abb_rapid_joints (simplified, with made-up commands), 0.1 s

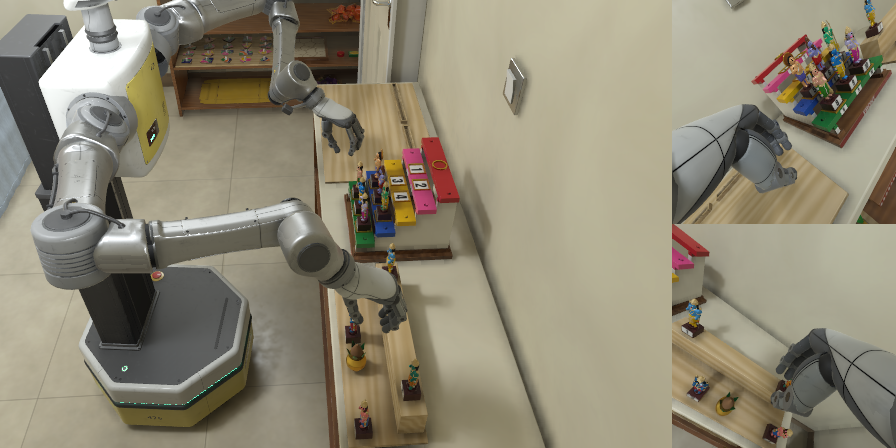R joints 59 93 -58 98 89 -50 17, 654 -550 225, 1 0 -100, 99 11 1, 28, tips 15 29 134, 25 72 135, 7 72 136, -11 73 131. L joints 76 64 -99 132 15 -59 97, 590 122 101, 20 -7 -98, -93 31 -21, 27, tips 15 -29 134, 25 -72 135, 6 -73 135, -11 -73 131. Torso joints 670. Base. Camera 605 -1189 1045, -2 73 -68, 100 4 1
T_ROB_R: MoveAbsJ [59.2,93.3,-58.2,97.9,89.0,-50.4,17.1], v10, fine, tool0;
T_ROB_R: g_MoveTo 27.6;
T_ROB_R: Set_thumb [14.9,28.5,134.3];
T_ROB_R: Set_index [25.2,72.1,135.4];
T_ROB_R: Set_middle [6.7,72.4,135.6];
T_ROB_R: Set_ring [-11.3,73.2,131.0];
T_ROB_L: MoveAbsJ [76.3,63.5,-99.4,131.7,14.5,-58.5,97.2], v10, fine, tool0;
T_ROB_L: g_MoveTo 27.5;
T_ROB_L: Set_thumb [15.0,-28.9,134.0];
T_ROB_L: Set_index [24.7,-72.4,135.4];
T_ROB_L: Set_middle [6.4,-72.8,135.1];
T_ROB_L: Set_ring [-11.5,-73.2,131.2];
Set_torso [669.9];
Set_base [0.0,0.0,0.0];

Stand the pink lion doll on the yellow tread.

T_ROB_R: MoveAbsJ [56.4,92.9,-57.6,89.9,94.6,-48.7,6.8], v400, fine, tool0;
T_ROB_R: g_MoveTo 27.7;
T_ROB_R: Set_thumb [15.0,28.4,134.3];
T_ROB_R: Set_index [25.2,72.2,135.5];
T_ROB_R: Set_middle [6.6,72.3,135.4];
T_ROB_R: Set_ring [-11.2,72.7,131.0];
T_ROB_L: g_MoveTo 27.2;
T_ROB_L: Set_thumb [14.7,-28.2,134.1];
T_ROB_L: Set_index [24.7,-71.9,135.6];
T_ROB_L: Set_middle [6.4,-72.0,135.6];
